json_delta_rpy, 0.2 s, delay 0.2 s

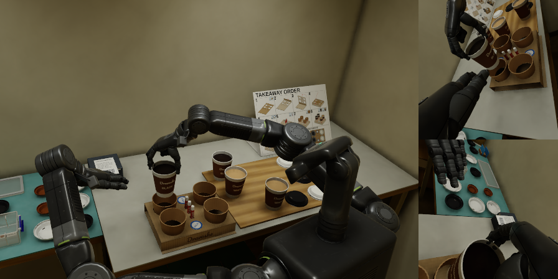R 576 158 220, -1 -1 -100, 75 67 -1, 76, tips 15 2 125, 24 93 125, 6 92 125, -10 42 56, -22 42 51. L 502 399 219, 0 0 -100, -43 90 0, 30, tips 56 -104 75, 26 -143 96, 4 -153 102, -18 -145 97, -40 -123 85. Base. Camera -311 611 933, 70 -49 -51, -54 -84 7

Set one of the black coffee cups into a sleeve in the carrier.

{"right": {"grip": 0.64}, "left": {"grip": 0.30}}
